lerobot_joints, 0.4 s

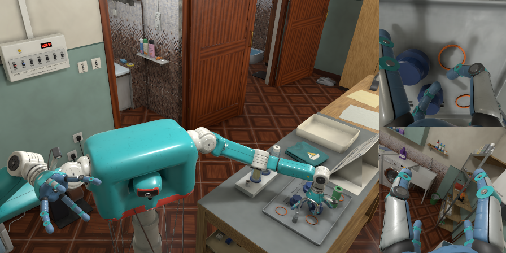R joints 45 82 15 130 -102 63 -32, 414 -291 1446, 90 44 -7, 39 -86 -33, 126, tips 0 -73 123, 72 0 123, 0 72 123, -72 0 123. L joints 11 59 20 53 -133 93 -60, 313 745 869, 0 0 -100, 92 -39 0, 18, tips 0 18 111, 96 0 109, 0 -14 111, -96 0 108. Torso joints 515. Base. Camera 1012 -295 1996, -76 39 -52, 45 89 2
{"right_j1.pos": 45.2, "right_j2.pos": 81.9, "right_j3.pos": 15.2, "right_j4.pos": 129.8, "right_j5.pos": -102.2, "right_j6.pos": 63.1, "right_j7.pos": -32.0, "right_grip.pos": 100, "right_thumb_x.pos": 0.0, "right_thumb_y.pos": -72.6, "right_thumb_z.pos": 123.2, "right_index_x.pos": 72.4, "right_index_y.pos": 0.0, "right_index_z.pos": 123.3, "right_middle_x.pos": 0.0, "right_middle_y.pos": 72.4, "right_middle_z.pos": 123.3, "right_ring_x.pos": -72.4, "right_ring_y.pos": 0.0, "right_ring_z.pos": 123.3, "left_j1.pos": 11.2, "left_j2.pos": 58.6, "left_j3.pos": 19.7, "left_j4.pos": 53.0, "left_j5.pos": -132.6, "left_j6.pos": 92.8, "left_j7.pos": -60.3, "left_grip.pos": 14, "left_thumb_x.pos": 0.0, "left_thumb_y.pos": 17.6, "left_thumb_z.pos": 111.2, "left_index_x.pos": 96.2, "left_index_y.pos": 0.0, "left_index_z.pos": 108.5, "left_middle_x.pos": 0.0, "left_middle_y.pos": -13.7, "left_middle_z.pos": 111.4, "left_ring_x.pos": -96.2, "left_ring_y.pos": 0.0, "left_ring_z.pos": 108.3, "t1.pos": 514.8, "forward.pos": 0.0, "left.pos": 0.0, "turn_left.pos": 0.0}

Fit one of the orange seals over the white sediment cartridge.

{"right_j1.pos": 45.3, "right_j2.pos": 82.0, "right_j3.pos": 15.2, "right_j4.pos": 129.7, "right_j5.pos": -102.2, "right_j6.pos": 63.1, "right_j7.pos": -31.9, "right_grip.pos": 100, "right_thumb_x.pos": 0.0, "right_thumb_y.pos": -72.5, "right_thumb_z.pos": 123.2, "right_index_x.pos": 72.3, "right_index_y.pos": 0.0, "right_index_z.pos": 123.3, "right_middle_x.pos": 0.0, "right_middle_y.pos": 72.3, "right_middle_z.pos": 123.3, "right_ring_x.pos": -72.3, "right_ring_y.pos": 0.0, "right_ring_z.pos": 123.3, "left_j1.pos": 13.1, "left_j2.pos": 58.1, "left_j3.pos": 18.1, "left_j4.pos": 49.4, "left_j5.pos": -133.4, "left_j6.pos": 91.2, "left_j7.pos": -60.9, "left_grip.pos": 11, "left_thumb_x.pos": 0.0, "left_thumb_y.pos": 13.7, "left_thumb_z.pos": 111.2, "left_index_x.pos": 97.1, "left_index_y.pos": 0.0, "left_index_z.pos": 108.5, "left_middle_x.pos": 0.0, "left_middle_y.pos": -13.8, "left_middle_z.pos": 110.6, "left_ring_x.pos": -97.2, "left_ring_y.pos": 0.0, "left_ring_z.pos": 108.3, "t1.pos": 514.8, "forward.pos": 0.1, "left.pos": 0.1, "turn_left.pos": 0.0}
